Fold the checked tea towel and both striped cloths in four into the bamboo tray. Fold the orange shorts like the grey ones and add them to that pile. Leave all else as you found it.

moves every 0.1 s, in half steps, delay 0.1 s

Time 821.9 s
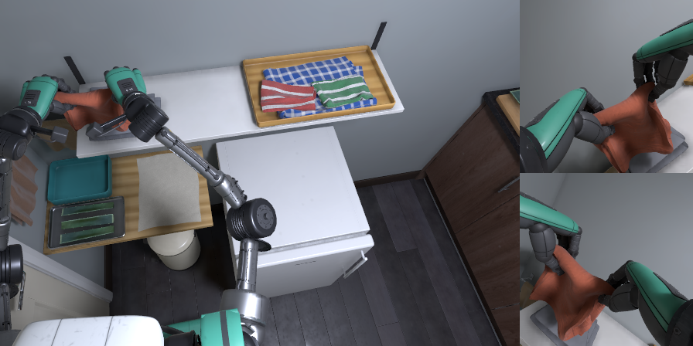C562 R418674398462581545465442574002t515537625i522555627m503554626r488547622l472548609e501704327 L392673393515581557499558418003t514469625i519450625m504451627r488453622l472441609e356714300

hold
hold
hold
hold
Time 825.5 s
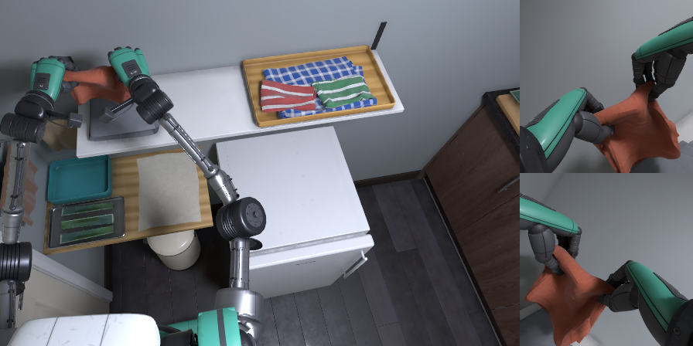C562 R416675419458569559466428560002t515537625i522555627m503554626r488547622l472548609e496706328 L391674413511568573497573432003t514469625i519450625m504451627r488453622l472441609e361715302

R496504538512498501500 L495504536512498501500e500490500
R496504538512498503500 L497506535512498501500
R498508537512500503500 L499508534512500503500
R498510537512500503500 L498510537512500503500
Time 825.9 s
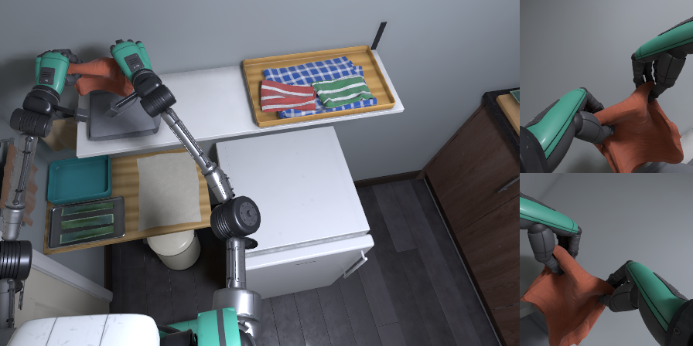C562 R415675427457563564467423554002t515537625i522555627m503554626r488547622l472548609e493705328 L390675422509562578497579438003t514469625i519450625m504451627r488453622l472441609e361713303

R498512537511500504500 L497510535512500501500
R495512536511500504500 L499512534512498501500
R494512534512500503500 L496512533512498503500
R494512534512500503500 L496514533512500503500
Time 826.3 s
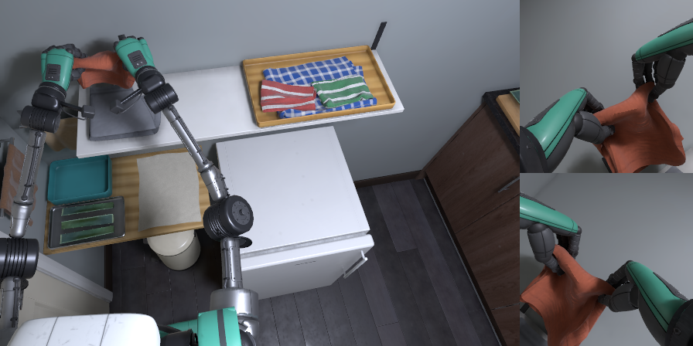C562 R415678436456557569468418548002t515537625i522555627m503554626r488547622l472548609e489704328 L389678429508555583496583445003t514469625i519450625m504451627r488453622l472441609e365712304

R497512530510500502500 L496512529510500502500
R496510524508500503500 L498512523507500501500
R498506519507500501500 L499506516507500501500
R499504512505500502500 L499504512
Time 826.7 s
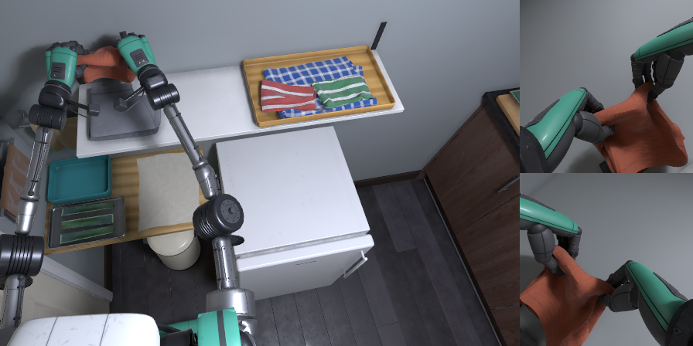C562 R414680442455552573470414542002t515537625i522555627m503554626r488547622l472548609e483702327 L388680436507550586495587450003t514469625i519450625m504451627r488453622l472441609e369710305

R500502504
hold
R500498500
hold
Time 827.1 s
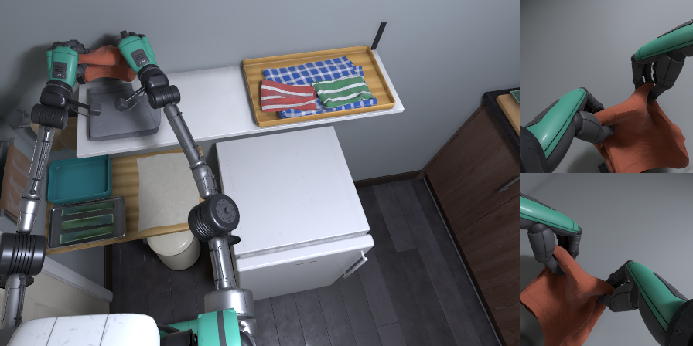C562 R414681443454550573470414541002t515537625i522555627m503554626r488547622l472548609e480700326 L389680437507549587494587452003t514469625i519450625m504451627r488453622l472441609e370709306

hold
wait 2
R499498498
L497498499
R499498498
